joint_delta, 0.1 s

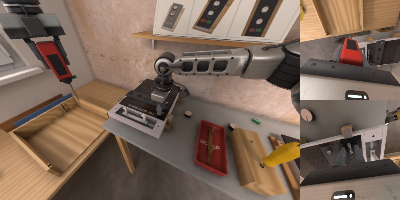R joints 101 21 -102 94 -80 81 8, 444 -49 100, 1 0 -100, -89 45 0, 27. L joints 138 47 -119 83 -61 102 -109, 451 302 310, 0 0 -100, 65 -76 0, 42. Torso joints 393. Base. Head 0 40. Camera 125 0 426, 76 0 -64, 0 -100 0

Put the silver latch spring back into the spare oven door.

R493500496501492492502500 L501500500499500501500490 B500500500
